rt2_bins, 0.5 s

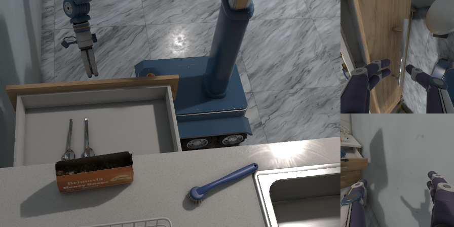R 636 -241 356, 72 66 -22, 69 -62 37, 126, tips 0 -75 146, 12 74 147, -12 74 147. L 516 295 79, -15 67 -73, 0 -74 -67, 33, tips 0 27 145, 12 -23 146, -12 -22 146. Camera 479 1239 1308, -15 -51 -85, -99 14 9

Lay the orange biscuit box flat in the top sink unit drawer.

0 128 128 128 128 128 128 0 128 128 128 128 128 128 128 128 128 156 162 203 121 111 124 201 128 127 128 128 128 128 128 128 128
